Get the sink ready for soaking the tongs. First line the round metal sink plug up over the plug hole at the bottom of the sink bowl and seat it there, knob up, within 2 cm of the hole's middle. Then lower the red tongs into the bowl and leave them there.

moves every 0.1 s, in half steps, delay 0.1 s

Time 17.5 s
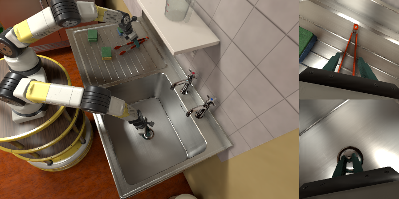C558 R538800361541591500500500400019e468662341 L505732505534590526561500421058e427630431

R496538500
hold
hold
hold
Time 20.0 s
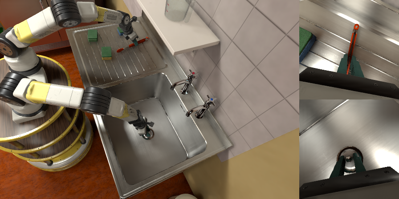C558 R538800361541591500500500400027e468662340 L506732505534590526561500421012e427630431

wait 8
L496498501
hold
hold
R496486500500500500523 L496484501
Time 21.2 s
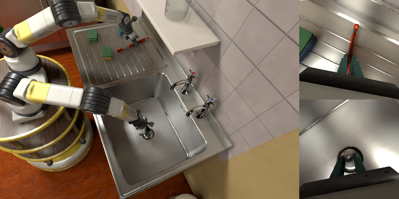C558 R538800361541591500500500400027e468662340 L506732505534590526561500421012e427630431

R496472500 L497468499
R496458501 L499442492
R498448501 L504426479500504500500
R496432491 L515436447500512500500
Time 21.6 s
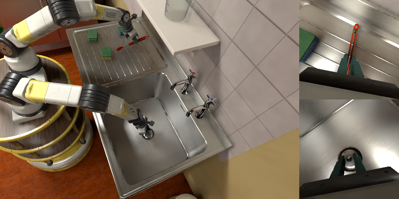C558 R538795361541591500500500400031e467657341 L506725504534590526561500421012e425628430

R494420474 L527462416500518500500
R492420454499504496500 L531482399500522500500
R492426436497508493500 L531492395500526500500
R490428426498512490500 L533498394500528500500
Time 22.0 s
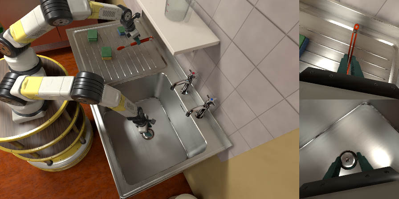C558 R537779355542591499499500400050e462643343 L511716488536590522551500414012e421623422

R492426426497514488500 L533498394499528498500
R494426425497514486500 L531498395499528498500
R493424429497514486500 L532496397500528500500
R493422429497514486500 L533498394498528501500
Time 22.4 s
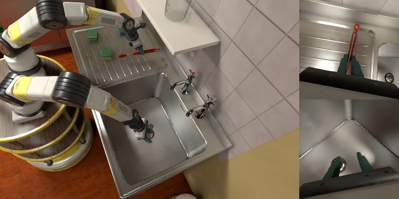C558 R536761337550586492488498401050e450629330 L520716462541590513530501404012e419623413

R496420431497514486500 L532498392497528499500
R496420431497514486500 L531496395499528498500
R497420432499514487500 L529496396500528500500
R496420431499514487500 L529498396500528500500
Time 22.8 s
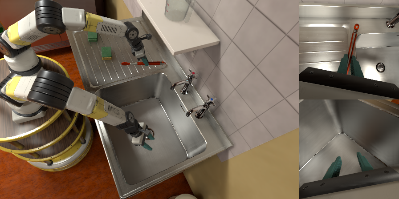C558 R536746323557581486478498402050e442622325 L526716442542590505512500401012e419624410

R494420431497514486500 L529504396499526498500
R494420431497514486500 L527512396497526499500
R495420433497514486500 L522526399498526501500
R496424437497512488500 L516542405500520500500
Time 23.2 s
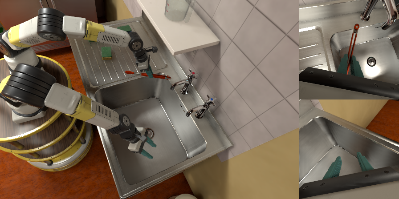C558 R535727306563574477467499406050e429612323 L534718416542591495489500401012e422631404

R496434446497508493500 L510558412499512498500
R495452461499504496500 L503572426499506498500
R496470478499502498500 L494584442e513554462
R496486489 L487592456
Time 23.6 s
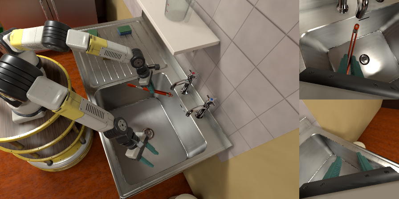C558 R535715296565571473462500408050e424608325 L536732398542590492481500402012e425641396

L482598466
L481600473
L480600476
L478602478
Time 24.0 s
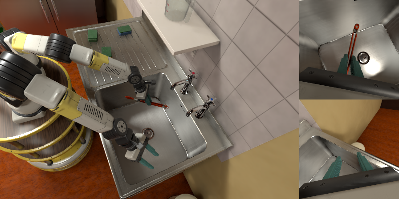C558 R535714295565571473462500408050e424607325 L533754390542590492481500402012e427651392

L477602479
L477600479
L479600480
L483600483
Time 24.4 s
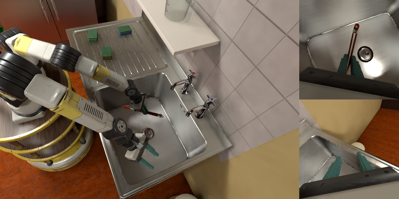C558 R535714295565571473462500408050e424607325 L529777385542590492481500402012e430663390

L486596486
L490578491
L492558497
L496538501
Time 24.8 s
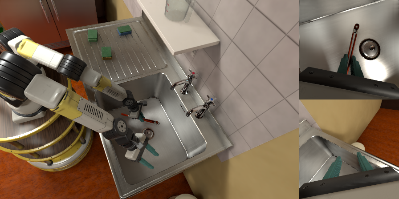C558 R535714295565571473462500408050e424607325 L526795382542590492481500402012e432674390

L498522501
L498508501
hold
hold
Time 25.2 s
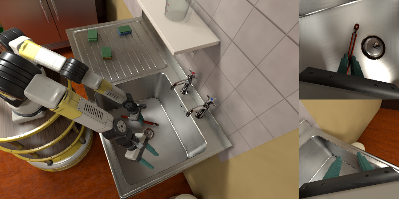C558 R535714295565571473462500408050e424607325 L526801382542590492480500402012e433679391

L498500501500500500540
L498502501500500500540
L498500501500500500540
L498500501500500500540
L497502499498500501540
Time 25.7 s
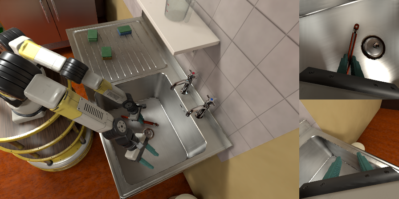C558 R535714295565571473462500408050e424608325 L526801383542590492480501402022e433679390

hold
hold
hold
L496490501
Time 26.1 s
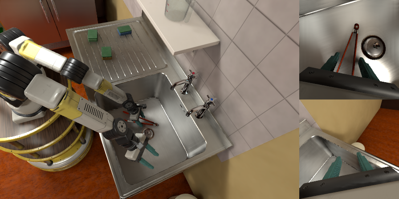C558 R535714295565571473462500408050e424608325 L526802382542590491480500402062e433680391

L496480501
L496458501
L496432501
L494412502
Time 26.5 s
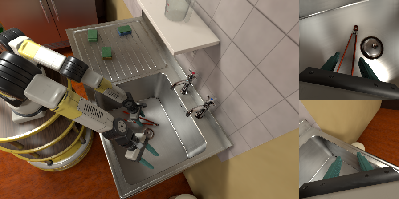C558 R535714295565571473462500408050e424607325 L526796382542590491480500402062e432672390

L491402504
L489396504
L485394506
L485396506
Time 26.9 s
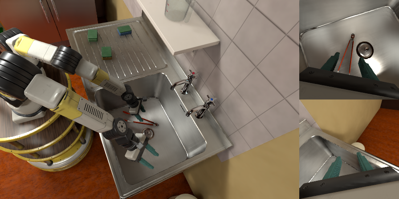C558 R535714295565571473462500408050e424607325 L525777383542590491480500402062e429658389

L485396506
L485396506
L485396506
L483396507
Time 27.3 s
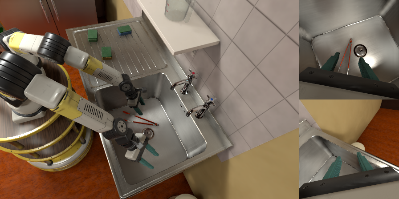C558 R535714295565571473462500408050e424608325 L522752384542590491480500402062e419638388

L484396504
L487400505
L487408505
L489426504
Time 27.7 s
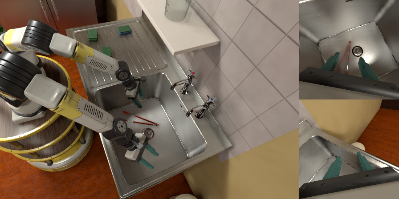C558 R535714295565571473462500408050e424608325 L519732385542590491480500402062e413629388

L493452503
L496474501
hold
L496496501
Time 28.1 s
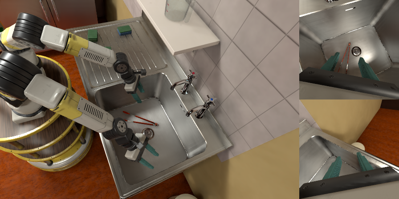C558 R535714295565571473462500408050e424608325 L518721385542590491480500402062e408624389

hold
hold
L498498501
hold
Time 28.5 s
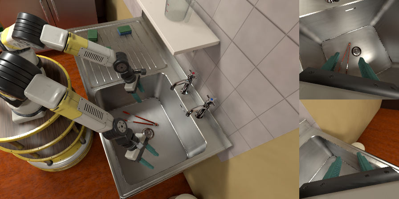C558 R535714295565571473462500408050e424608325 L518721385542590491480500402062e408624389

hold
hold
hold
hold
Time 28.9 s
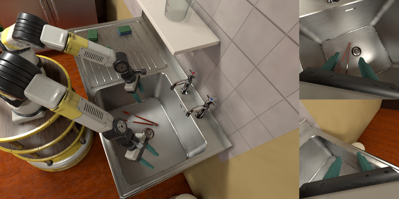C558 R535714295565571473462500408050e424608325 L518721385542590491480500402062e408624389

done
